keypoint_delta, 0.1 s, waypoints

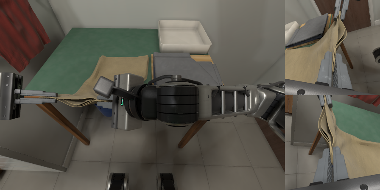R -105 275 190, -76 52 38, 4 -56 83, 5. L -248 279 204, 93 32 18, -3 57 -82, 5. Base. Head 0 53. Camera 1220, 0 79 61, 100 0 0

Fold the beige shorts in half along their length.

R500492500500501499499508491 L500491498499498500499505493 B500500500 E500499
